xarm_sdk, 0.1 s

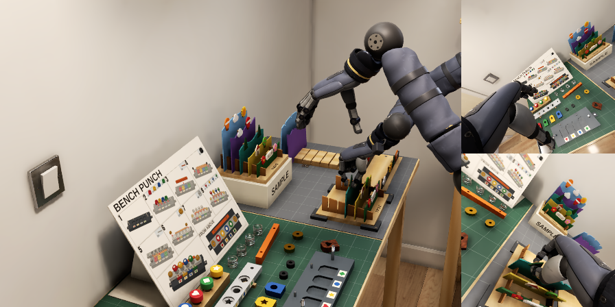R 446 121 113, 6 -2 -100, 100 -3 6, 0, tips 16 37 124, 17 56 125, 6 45 62, -10 43 56, -22 42 51. L 404 459 431, 0 0 -100, -100 0 0, 96, tips 15 12 123, 21 -106 124, 4 -106 125, -13 -107 122, -28 -104 102. Base. Camera 50 1599 929, 42 -80 -43, -89 -45 -4
right.set_servo_cartesian([445.7, 121.2, 113.3, 176.5, 1.0, 88.0])
right.set_gripper_position(0)
right.move_thumb(15.7, 36.8, 124.1)
right.move_index(16.9, 56.3, 125.2)
right.move_middle(6.4, 45.0, 62.4)
right.move_ring(-10.0, 43.1, 55.7)
right.move_little(-21.9, 41.9, 50.6)
left.set_servo_cartesian([403.6, 459.3, 431.4, 180.0, 0.0, -90.0])
left.set_gripper_position(850)
left.move_thumb(15.0, 12.0, 123.1)
left.move_index(21.1, -105.7, 124.2)
left.move_middle(4.0, -106.2, 125.3)
left.move_ring(-12.6, -106.9, 121.5)
left.move_little(-28.1, -104.4, 102.2)
base.move(0.0, 0.0, 0.0)

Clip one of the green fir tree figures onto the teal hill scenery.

right.set_servo_cartesian([446.5, 120.7, 108.2, 176.5, 0.9, 88.0])
right.move_thumb(17.2, 47.6, 120.8)
right.move_index(17.8, 45.7, 121.2)
right.move_middle(6.4, 44.7, 63.2)
right.move_ring(-10.3, 42.5, 56.0)
right.move_little(-21.3, 41.4, 50.9)
left.set_servo_cartesian([403.9, 459.0, 431.5, 180.0, 0.0, -90.0])
